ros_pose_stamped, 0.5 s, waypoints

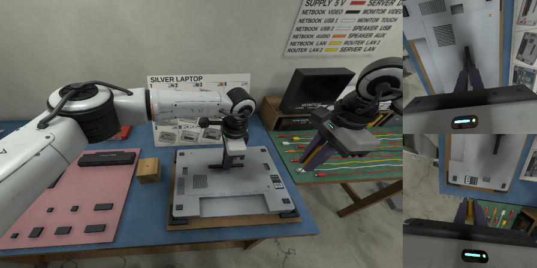R 398 -315 963, 0 0 -100, 100 5 0, 17. L 450 -91 880, 0 0 -100, 100 6 0, 11. Base. Head 0 45. Camera 151 0 1335, 71 0 -71, 0 -100 0
right_pose: {position: {x: 0.3977, y: -0.3152, z: 0.9631}, orientation: {x: -0.688, y: -0.726, z: -0.001, w: 0.001}}
right_gripper: {position: 0.0170}
left_pose: {position: {x: 0.4499, y: -0.0906, z: 0.8795}, orientation: {x: -0.687, y: -0.726, z: 0.001, w: 0.001}}
left_gripper: {position: 0.0114}
base: {forward: 0.0000, left: 0.0000, turn_left: 0.000}
head: {pan: -0.001, tilt: 0.785}

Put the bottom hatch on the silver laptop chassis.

right_pose: {position: {x: 0.3977, y: -0.3151, z: 0.9634}, orientation: {x: -0.688, y: -0.726, z: -0.001, w: 0.001}}
right_gripper: {position: 0.0000}
left_pose: {position: {x: 0.4498, y: -0.0908, z: 0.8705}, orientation: {x: -0.688, y: -0.726, z: 0.000, w: 0.000}}
left_gripper: {position: 0.0000}
